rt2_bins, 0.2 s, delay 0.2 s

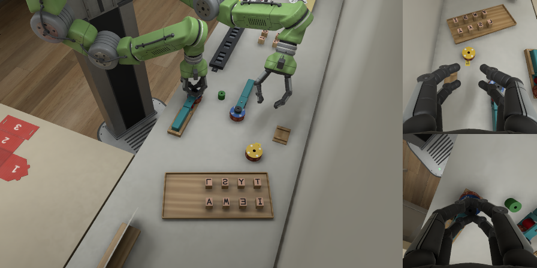R 390 64 51, 1 -1 -100, 56 83 0, 0, tips 19 -3 146, 18 4 145, -18 6 148, -18 -1 144. L 652 150 148, 26 -56 -78, -91 -42 0, 36, tips 18 26 147, 18 -26 146, -18 -26 147, -18 26 146. Base. Camera 961 -431 874, -41 38 -83, 68 73 0

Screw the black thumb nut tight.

0 128 128 128 129 128 47 255 128 128 128 128 128 128 128 128 128 128 128 128 128 128 128 128 128 128 182 128 128 128 128 128 128 128 128 128 128 128 128 128 128 128
